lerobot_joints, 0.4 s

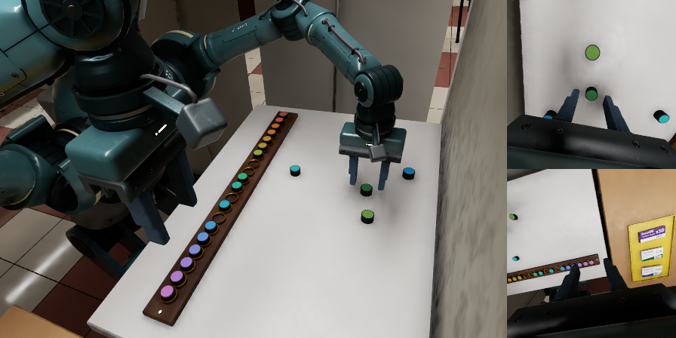R joints 154 48 -125 87 -51 109 -148, 400 -311 280, 0 0 -100, 0 -100 0, 44. L joints 113 11 -118 67 121 -78 -43, 550 65 37, 0 -1 -100, -100 0 0, 44. Torso joints 249. Base. Camera 607 -492 532, -38 67 -63, 91 40 -12
{"right_j1.pos": 154.3, "right_j2.pos": 47.7, "right_j3.pos": -125.1, "right_j4.pos": 86.7, "right_j5.pos": -51.5, "right_j6.pos": 109.3, "right_j7.pos": -147.6, "right_grip.pos": 40, "left_j1.pos": 112.7, "left_j2.pos": 11.3, "left_j3.pos": -118.3, "left_j4.pos": 67.4, "left_j5.pos": 120.5, "left_j6.pos": -78.4, "left_j7.pos": -42.7, "left_grip.pos": 40, "t1.pos": 248.6, "forward.pos": 0.0, "left.pos": 0.0, "turn_left.pos": 0.0}

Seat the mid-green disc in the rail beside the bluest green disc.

{"right_j1.pos": 154.3, "right_j2.pos": 47.7, "right_j3.pos": -125.1, "right_j4.pos": 86.7, "right_j5.pos": -51.5, "right_j6.pos": 109.3, "right_j7.pos": -147.6, "right_grip.pos": 40, "left_j1.pos": 112.4, "left_j2.pos": 11.3, "left_j3.pos": -118.3, "left_j4.pos": 67.4, "left_j5.pos": 120.4, "left_j6.pos": -78.2, "left_j7.pos": -42.7, "left_grip.pos": 40, "t1.pos": 248.5, "forward.pos": -0.2, "left.pos": 0.1, "turn_left.pos": 0.0}
